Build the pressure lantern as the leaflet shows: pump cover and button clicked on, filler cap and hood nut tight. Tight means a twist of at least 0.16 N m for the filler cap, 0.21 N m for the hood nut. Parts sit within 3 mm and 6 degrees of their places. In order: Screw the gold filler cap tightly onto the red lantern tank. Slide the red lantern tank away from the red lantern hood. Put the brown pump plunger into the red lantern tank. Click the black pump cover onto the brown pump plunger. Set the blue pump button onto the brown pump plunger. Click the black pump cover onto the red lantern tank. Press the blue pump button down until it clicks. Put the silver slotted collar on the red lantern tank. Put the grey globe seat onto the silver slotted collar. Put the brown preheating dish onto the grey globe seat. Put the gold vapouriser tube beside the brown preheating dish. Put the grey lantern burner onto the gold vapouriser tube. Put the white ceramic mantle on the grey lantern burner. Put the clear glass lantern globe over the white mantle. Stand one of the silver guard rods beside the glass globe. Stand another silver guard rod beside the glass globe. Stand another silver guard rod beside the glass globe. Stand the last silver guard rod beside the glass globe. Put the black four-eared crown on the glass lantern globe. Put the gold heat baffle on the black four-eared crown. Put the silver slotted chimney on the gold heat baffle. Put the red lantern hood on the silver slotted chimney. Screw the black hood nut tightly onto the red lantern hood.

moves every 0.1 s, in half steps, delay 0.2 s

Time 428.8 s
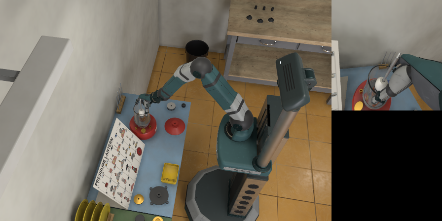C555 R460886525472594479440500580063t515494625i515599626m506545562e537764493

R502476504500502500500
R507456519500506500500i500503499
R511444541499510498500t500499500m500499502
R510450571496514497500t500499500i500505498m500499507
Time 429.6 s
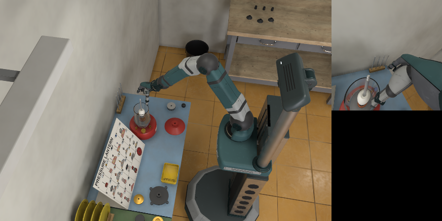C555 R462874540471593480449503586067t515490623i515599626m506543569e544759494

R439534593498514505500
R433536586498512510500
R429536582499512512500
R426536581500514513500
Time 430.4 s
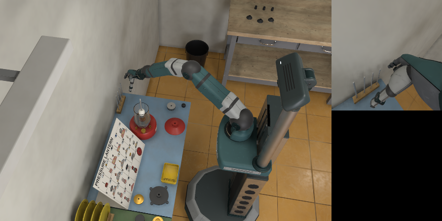C555 R435887576458589483466502594069t515490623i515604624m506543574e529789512

R477528520
R489514510
hold
hold
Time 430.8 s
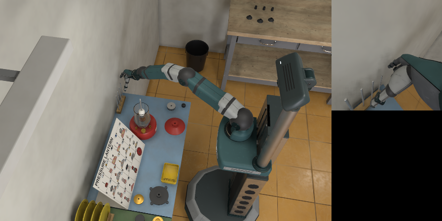C555 R427894582453587484469501595069t515490623i515604624m506543574e524805516

R500500500
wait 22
Rt500515501i500484501
R500498500
R500496500t500513500i500486500
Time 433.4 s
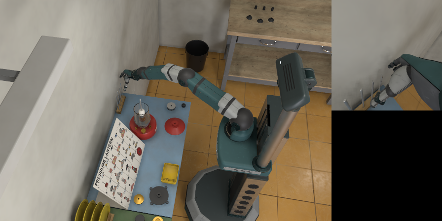C555 R427894582453587484469500595069t515490623i515604624m506543574e524807516

Rt500510500i500488500
R496502504t500512500i500487500
R489506510t500513500i500487500
R481508516t500511500i500488500
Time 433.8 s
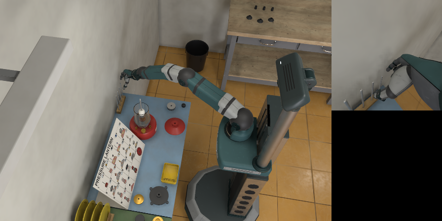C555 R427893582453587484469500595044t515506624i515586625m506543574e524806516

R477510520t500509500i500488500
R483518515t500509500i500489500
R495524507t500510500i500495500
R501522502501500502500i500497500
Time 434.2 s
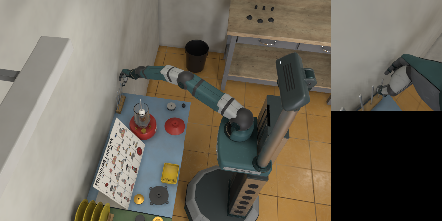C555 R424895585453587484469501595022t515520625i515570625m506543574e523814517

R500512500t501503499i501495499m500500499
R500508500t500504500i500497500m500500501
Rt500503499i500497499m499500500
Rt500503500i500501500m500500501
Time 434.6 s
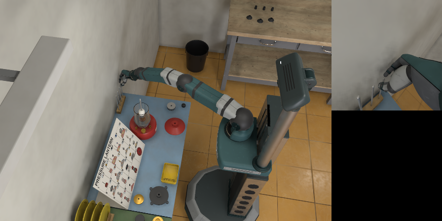C555 R423899586453587485469500595010t515529625i515563625m506543574e523819517

Rt500502499i500497499m500500499
Rt500499500i500502500m500500501
Rt500502500i500498500m500500499
Rt500502500i500499500m500500497
hold
Rt500499501i500502501m500500501
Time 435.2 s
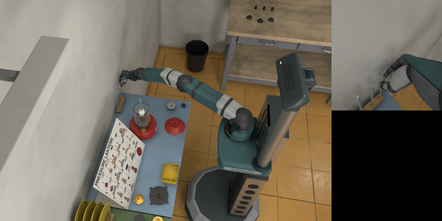C555 R423899586452587485469500595005t515532624i516560625m506543574e523820517

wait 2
Rt500506500i500495500m500500501
hold
Rt500507500i501494500
Rt500506500i501495500
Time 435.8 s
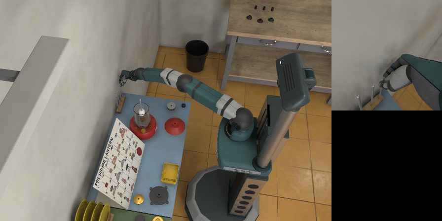C555 R423899586452587485469500595002t515534625i516559626m506543574e523820517

Rt500503500
Rt500504498i500495498m500500499
Rm500500497
Rt500508498i501493498
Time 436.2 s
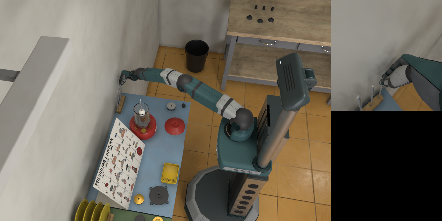C555 R423899586452587485469500595000t515538625i516556626m506543574e523820517

Ri501494499m500500497
hold
Rt501507498m500500498
hold
